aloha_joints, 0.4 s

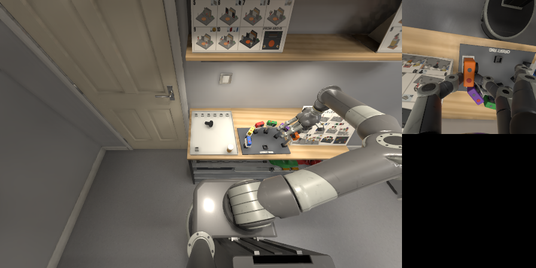R joints 80 66 62 78 149 -89 97, 492 -460 180, -7 5 -100, -7 100 6, 18, tips 0 -22 175, 30 106 172, 0 19 177, -30 97 176. Torso joints 884. Base. Camera 11 155 901, 55 -1 -84, -1 -100 0
[1.404, 1.149, 1.074, 1.365, 2.609, -1.549, 1.697, 0.12, 0.000, -0.022, 0.175, 0.030, 0.106, 0.172, 0.000, 0.019, 0.177, -0.030, 0.097, 0.176, 0.884, 0.000, 0.000, 0.000]

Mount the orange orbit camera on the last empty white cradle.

[1.402, 1.155, 1.070, 1.363, 2.603, -1.542, 1.694, 0.02, 0.000, -0.007, 0.169, 0.030, 0.106, 0.172, 0.000, -0.004, 0.168, -0.030, 0.095, 0.177, 0.884, 0.000, 0.000, 0.000]
